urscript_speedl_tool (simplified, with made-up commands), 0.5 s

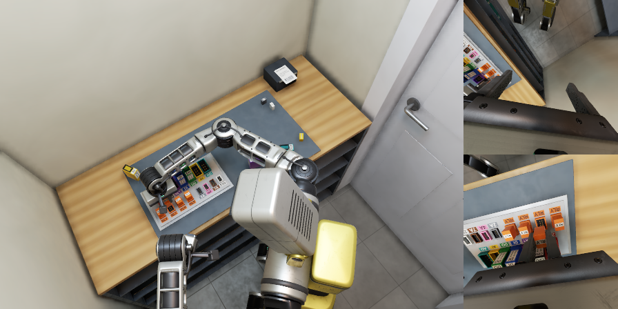R -324 1197 459, 0 100 0, -85 0 -53, 20. L -183 973 181, 0 100 0, -24 0 -97, 110. Base. Camera 1301, -6 88 48, 100 6 0

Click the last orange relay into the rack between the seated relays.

right: speedl(in_tool([0.002, 0.003, 0.055, 0.00, 0.00, -0.01]), a=5)
right: rq_move(255)
left: speedl(in_tool([0.000, 0.000, 0.000, 0.00, 0.00, 0.00]), a=5)
left: rq_move(0)
set_base([0.000, 0.000, 0.000])
